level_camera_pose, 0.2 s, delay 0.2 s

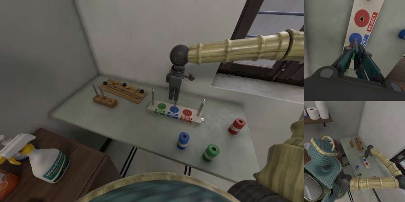R 122 439 500, 1 100 0, -34 1 -94, 9. Base. Head -13 44. Camera 1465, 0 69 73, 100 0 0
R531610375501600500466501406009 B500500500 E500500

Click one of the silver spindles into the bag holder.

R531614375501600500466500406000
